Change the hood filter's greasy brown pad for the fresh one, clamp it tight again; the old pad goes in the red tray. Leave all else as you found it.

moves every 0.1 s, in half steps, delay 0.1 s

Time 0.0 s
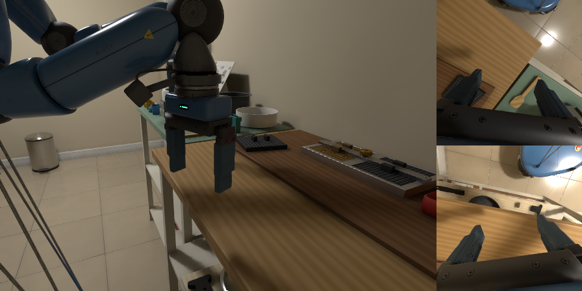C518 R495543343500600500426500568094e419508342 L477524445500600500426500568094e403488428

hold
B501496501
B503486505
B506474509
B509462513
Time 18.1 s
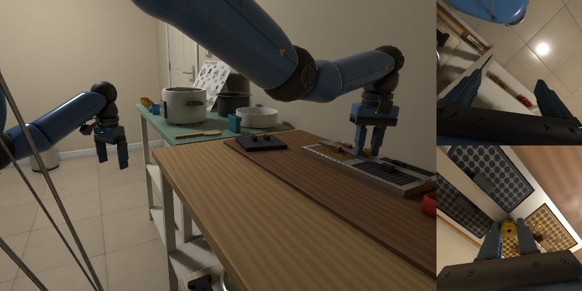C518 R601557410500600500400500503029e533503368 L416582448500600500415500552094e376545382

R499498497500392500500
R499498497500392500500
R499498497500392500500
R499498497500394500500
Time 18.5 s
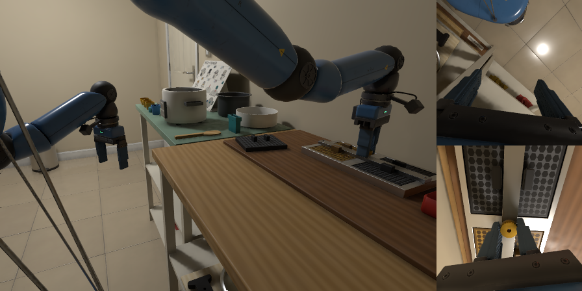C518 R601557410500600500430500429029e533503368 L416582448500600500415500552094e376545382

R499498497500402500500
R499498497500420500510
R499498497500454500508
R499498497500484500500
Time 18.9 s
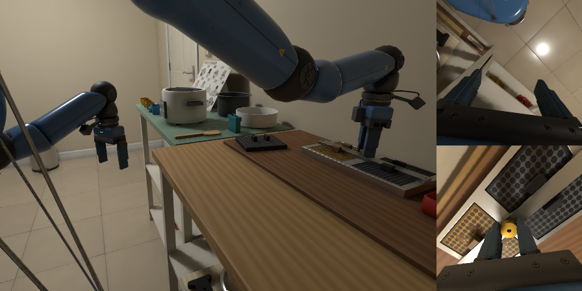C518 R601557410500600500489500401029e533503368 L416582448500600500415500552094e376545382

hold
R500500500500506500500
R500500500500536500500
R499500502500568500500
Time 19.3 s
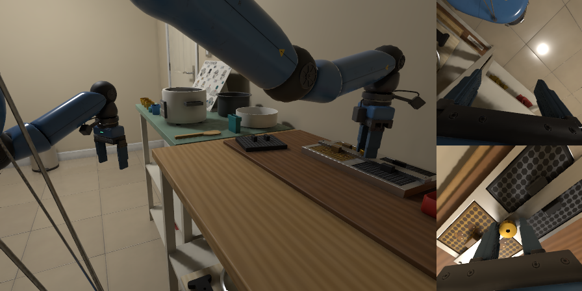C518 R601557410500600500486500401037e533503368 L416582448500600500415500552094e376545382

R500500500500590500500
R500498500500602500500
R500498500500606500500
R500500500500608500500
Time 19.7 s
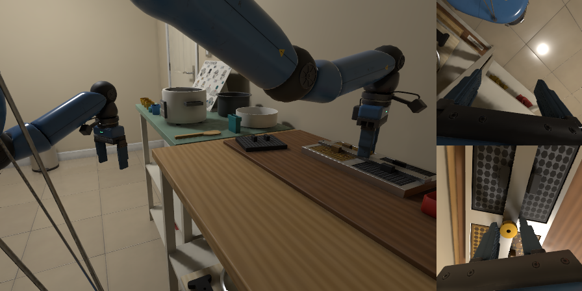C518 R601557410500600500425500433037e533503368 L416582448500600500415500552094e376545382

R500500500500608500500
R500498500500608500500
R500498500500608500500
R498500499500608500500
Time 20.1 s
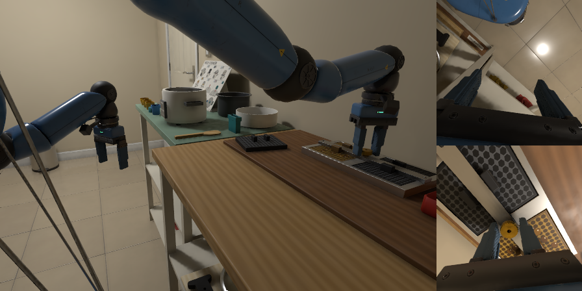C518 R601557410500600500401500510037e533503368 L416582448500600500415500552094e376545382

R498500499500608500500
R500500500500608500500
R500500500500608500500
R500500500500608500500
